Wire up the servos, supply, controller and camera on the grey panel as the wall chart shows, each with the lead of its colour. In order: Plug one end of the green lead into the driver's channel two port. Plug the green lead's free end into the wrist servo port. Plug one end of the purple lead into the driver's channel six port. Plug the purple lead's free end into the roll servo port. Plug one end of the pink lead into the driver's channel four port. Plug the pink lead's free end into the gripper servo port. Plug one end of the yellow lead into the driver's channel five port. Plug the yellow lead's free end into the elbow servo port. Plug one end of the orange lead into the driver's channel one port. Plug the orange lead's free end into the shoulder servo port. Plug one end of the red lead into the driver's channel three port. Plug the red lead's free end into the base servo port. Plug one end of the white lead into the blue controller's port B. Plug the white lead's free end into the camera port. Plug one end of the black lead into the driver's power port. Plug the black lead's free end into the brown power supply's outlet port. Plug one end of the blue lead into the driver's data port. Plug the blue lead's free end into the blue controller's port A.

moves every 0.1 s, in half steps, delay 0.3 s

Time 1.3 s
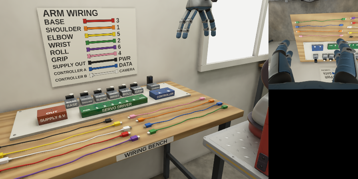C519 R562512445500600500410500457126t518426647i518574647m482574647r482426647e614429369

hold
B500500503
B500500511
B500501522
B500502533
B500502543
B500502553
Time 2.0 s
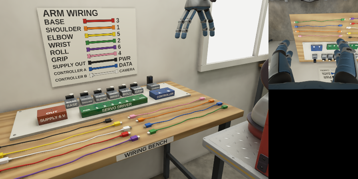C519 R559512444500600500410500456126t518426647i518574647m482574647r482426647e614429368

B500502561
B500503569
B501503574
B501503579
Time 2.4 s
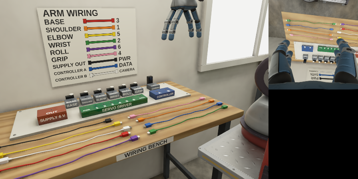C519 R541512431500600500417500444126t518426647i518574647m482574647r482426647e606429364

B501503582
B501503583
B501503583
B501503581
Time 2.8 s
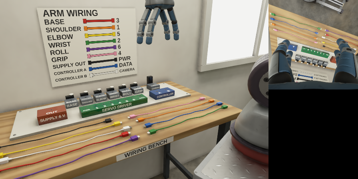C519 R516512406500600500431501427126t518426647i518574647m482574647r482426647e595429356

B502503578
B502502573
B502502566
B501502559
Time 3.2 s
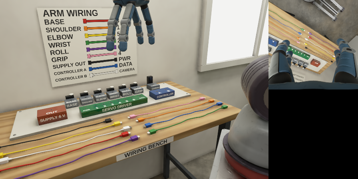C519 R495512374500600501450501413126t518426647i518574647m482574647r482426647e584429343

B501502550
B501501541
B501501530
B500500519
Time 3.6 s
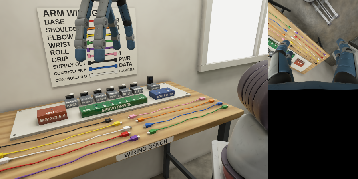C519 R485512346500600501467501406126t518426647i518574647m482574647r482426647e577429331

hold
hold
hold
hold
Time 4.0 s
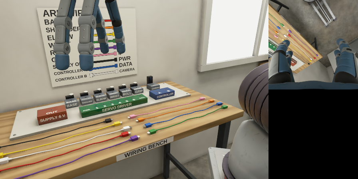C519 R482512334500600501475501403126t518426647i518574647m482574647r482426647e575429325

hold
E493497
E472488
E441474
E406458
E377445
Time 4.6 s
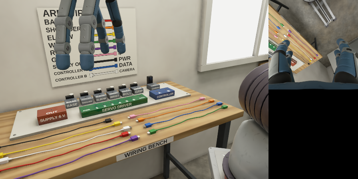C519 R482512334500600500475500403126t518426647i518574647m482574647r482426647e575429325

E357436
E348432
E352434
E369442
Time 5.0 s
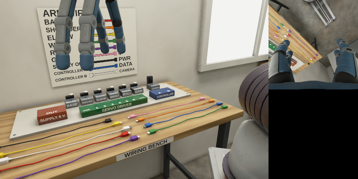C519 R482512334500600500475500403126t518426647i518574647m482574647r482426647e575429325

E397454
E433470
hold
hold
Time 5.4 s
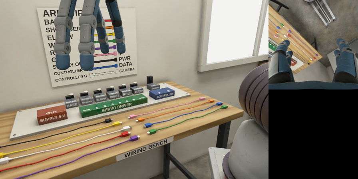C519 R482512334500600500475500403126t518426647i518574647m482574647r482426647e575429325

hold
hold
hold
hold
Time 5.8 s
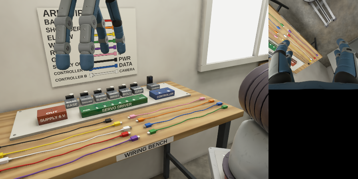C519 R482512334500600500475500403126t518426647i518574647m482574647r482426647e575429325

R505506507496506500500t500501500
R509514516493510501500t500504500i500496500m500496500r500504500
R515520527489516499500t500507500i500493500m500493500r500507500
R519524531485522499500t500510500i500490500m500490500r500510500
R523530538481526497500t500510500i500490500m500490500r500510500
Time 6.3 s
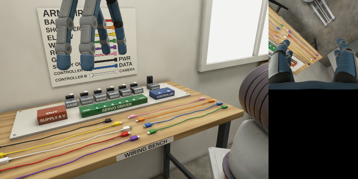C519 R483513335500600498472498404126t518427647i518574647m482574647r482426647e575429325

R525534541479530497500t500509500i500489500m500489500r500511500
R524536543479532497500t500506500i500489500m500489500r500511500
R526534544479532497500t500505500i500489500m500489500r500511500
R524532543479532497500t500505500i500489500m500489500r500511500
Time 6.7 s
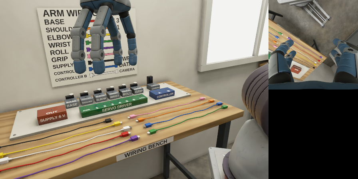C519 R487519342500599487457488410107t518439647i518562647m482562647r482438647e575429324

R524532540479532497500t500506500i500489500m500489500r500511500
R522532539479532497500t500507500i500489500m500489500r500511500
R520532538479532497500t500508500i500489500m500489500r500511500
R520530538479532497500t500509500i500489500m500489500r500511500
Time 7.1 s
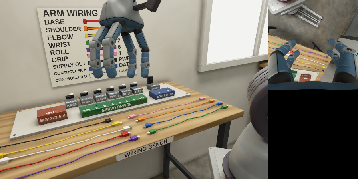C519 R492525350497596471437475426087t518446647i518549647m482549647r482451647e571429323

R521530537477532496500t500509500i500488500m500488500r500512500
R520530538477532496500t500509500i500488500m500488500r500512500
R520530538479532497500t500509500i500489500m500489500r500511500
R520530538479532497500t500510500i500494500m500494500r500506500
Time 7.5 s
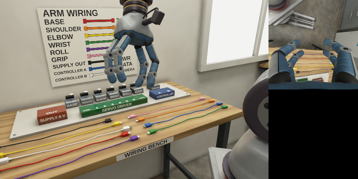C519 R497532358490590457422466447064t518456647i518536647m482536647r482464647e564429327

R519530536479530497500t500510500i500496500m500496500r500504500
R519532536479530497500t500511500
R519530536479532497500t500505499i500492498m500492498r500508498
R518530537477532496500t500513495i500479492m500479492r500521492
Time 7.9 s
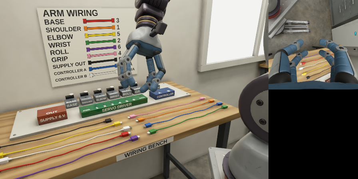C519 R501538365480582446412461473041t518467647i518525647m482525647r482475647e558430336

R519530536477532496500t500502500i500501500m500501500r500499500
R518532537479532497500
R519532536479532497500
R518534537477532496500
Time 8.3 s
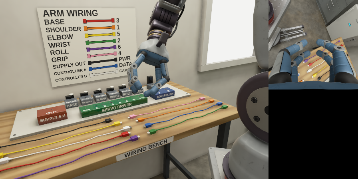C519 R504544373468573439408460500016t518480644i518512643m482512643r482488643e554432348

R519534536477532496500
R516534536479532497500
R517534535479532497500
R518536537479532497500
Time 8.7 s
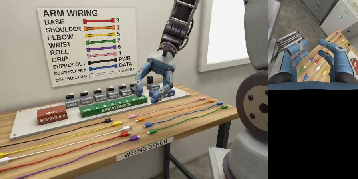C519 R508551380455563437411465528030t518477647i518523647m482523647r482477647e554436361

R518536537479532497500
R517538535477532496500
R516540534477532496500
R516542534479532497500
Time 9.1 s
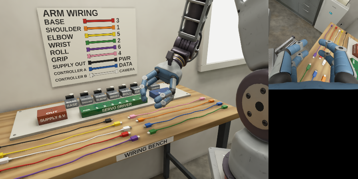C519 R511558388442554439420472553030t518477647i518523647m482523647r482477647e556442375

R514542533479532497500
R511542526479530497500
R506540522481528497500
R503536515483524498500
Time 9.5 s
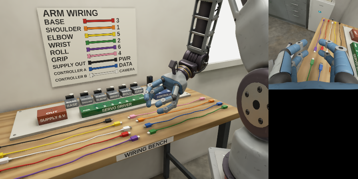C519 R515566395429546446434484573030t518477647i518523647m482523647r482477647e560449388

R500530509488520498500
R498522504492516498500
R497512501494510499500
R498506499
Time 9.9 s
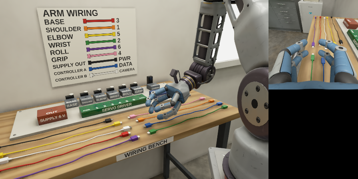C519 R515574399420540454449497586030t518477647i518523647m482523647r482477647e565457398

R498502499
hold
hold
hold
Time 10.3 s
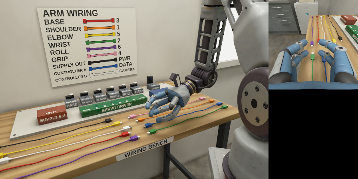C519 R515576399418539458454500589030t518477647i518523647m482523647r482477647e566460401

R500502500t500504500i500496500m500496500r500504500
R500508500t500505498i500493498m500493498r500507498
R501512498t500516494i500478491m500478491r500522491
R499512497t500501500i500499500m500499500r500501500
R499512497t500507498i500491497m500491497r500509497
R501512498t500493503i500510504m500510504r500490504
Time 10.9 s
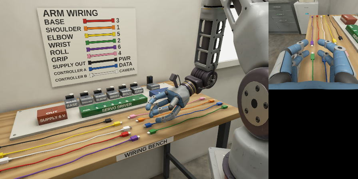C519 R515577399418539458454500589021t518481646i518518646m482518646r482482646e566460402

R501512498i500507503m500507503r500493503
R500512500500498500500i500508503m500508503r500492503
R500512500
R501512498
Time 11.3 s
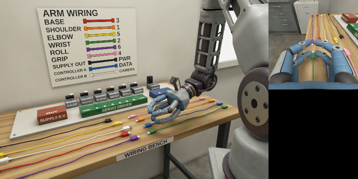C519 R515580399418539458454500589012t518485645i518513644m482513644r482487644e566462404

R501512498
R498512499
R498510499
R501512498
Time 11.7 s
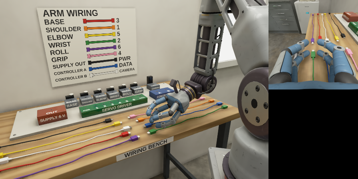C519 R515582398419539457453500588022t518481646i518519646m482519646r482481646e566465406

R501512498501498498500
R500512500
R500510500
R500510500
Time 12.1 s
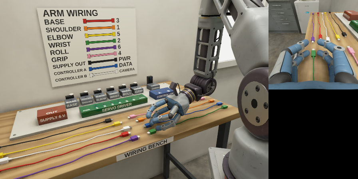C519 R515585398419539457453500588022t518481646i518519646m482519646r482481646e565467407

R500510500
R500510500
R500510500
R500510500
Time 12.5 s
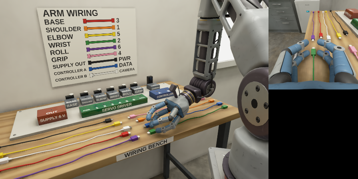C519 R515587398419540456453500588022t518481646i518519646m482519646r482481646e565468409

R500500500
hold
hold
hold
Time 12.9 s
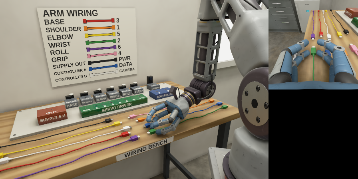C519 R515588398419540457453500588022t518481646i518519646m482517646r482481646e565470410

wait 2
Rt500501500i500499500m500499500r500501500
Rt500504500i500495500m500496500r500505500
hold
Rt500504500i500495500m500495500r500505500
Rt500504500i500495500m500495500r500505500
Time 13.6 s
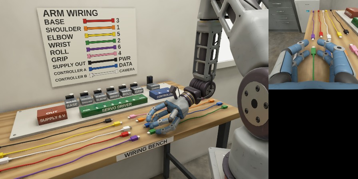C519 R515588398419540456453500588021t518481646i518518646m482518646r482482646e565469410

Rt500504500i500495500m500500501r500501500
Rt500504500i500495500m500501500r500500499
Rt500504500i500495500r500500499
Rt500504500i500495500m500500499
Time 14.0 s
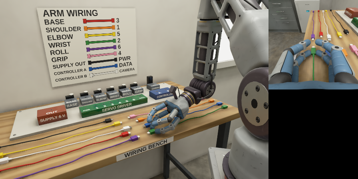C519 R515588398419540456453500588010t518487646i518512647m482515647r482486647e565469410

Rt500504500i500495500
Rt500504500
Rt500502499i500496498m500495499r500504499
Rt500511494i500483490m500482492r500517492
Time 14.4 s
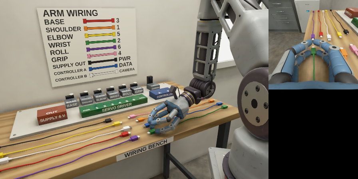C519 R515588398419540456453500588000t518492646i518507647m482516647r482485646e565469410

Rt500520488i500469480m500468483r500531483
Rt500528481i500461469m500459472r500540473
Rt500527482i500462470m500460474r500539474
Rm500461474
Rm500464476r500536476
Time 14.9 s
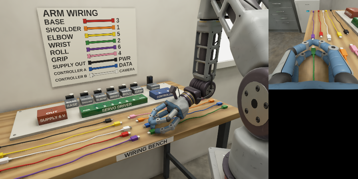C519 R515588398419540456453500588000t518494646i518504646m482513646r482487645e565469410

hold
R500500500
hold
Rm500464475r500536475
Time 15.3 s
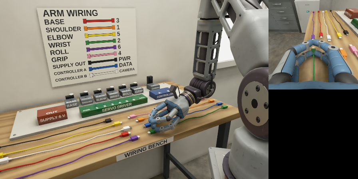C519 R515587398419539456453500588000t518495645i518504645m482510645r482490644e565469409

hold
R500500500
hold
hold
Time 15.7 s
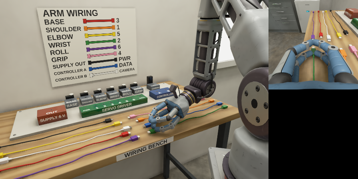C519 R515587398419540456453500588000t518495645i518504645m482510645r482490645e565468409

hold
hold
Rt500523485i500466475m500467478r500533478
Rt500509494i500483489m500482491r500518491
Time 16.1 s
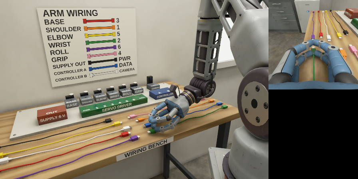C519 R515587398419540456453500588000t518495645i518504645m482510645r482490645e565468409

Rt500493500i500506499m500501500r500498500
Rt500487502i500515502m500509502r500491502
Ri500515502m500511502r500489502
Rm500511502r500489502
Rt500497500m500504500r500496500
hold
Rm500499500r500501500
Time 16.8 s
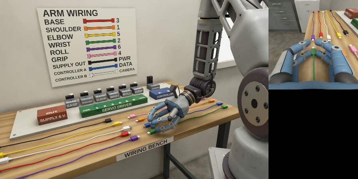C519 R515587398419540456453500588015t518484646i518514646m482516646r482484646e565468409

Rm500499500r500501500
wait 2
R500488500t500499500i500501500m500501500r500499500
R500474500499500502500t500498500i500502500m500502500r500498500
R500460500t500497500i500503500m500503500r500497500
R499454502t500498500i500502500m500502500r500498500
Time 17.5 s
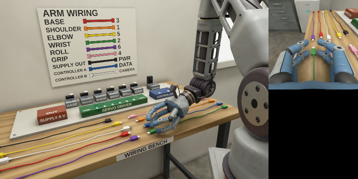C519 R515587398419540456453500588022t518481646i518519647m482519646r482481646e565468409

R500460500t500498500i500502500m500502500r500498500
R500472500
R500486500
Ri500501500
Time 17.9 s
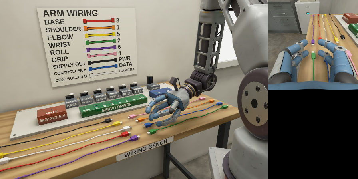C519 R515579398419539456453500588027t518478647i518522647m482522647r482478646e565463404

R500500500
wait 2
R505508503t500503500i500496500m500497500r500503500
R512516507t500504499i500494499m500494499r500505499
R518522510t500513495i500480493m500480493r500519493
